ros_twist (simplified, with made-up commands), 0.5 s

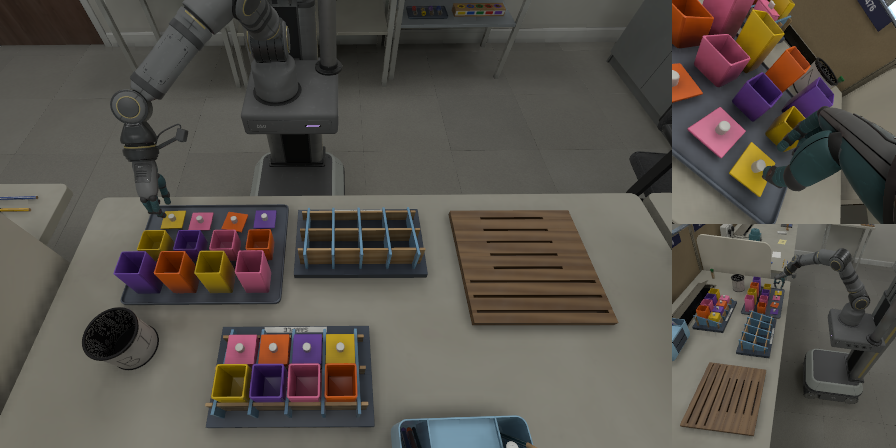R 545 -200 63, 0 1 -100, 100 0 0, 13, tips 12 21 104, 13 58 105, 5 36 63. Base. Camera 1009 188 694, -55 -1 -83, 0 100 -1

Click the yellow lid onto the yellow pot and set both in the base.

twist: {linear: {x: 0.001, y: 0.001, z: -0.054}, angular: {x: 0.00, y: 0.00, z: 0.00}}
gripper: {position: 0.013}
thumb: {thumb_x: 0.000, thumb_y: 0.000, thumb_z: 0.000}
index: {index_x: 0.000, index_y: 0.000, index_z: 0.000}
middle: {middle_x: 0.000, middle_y: 0.000, middle_z: 0.000}
cmd_vel: {linear: {x: 0.000, y: 0.000}, angular: {z: 0.000}}
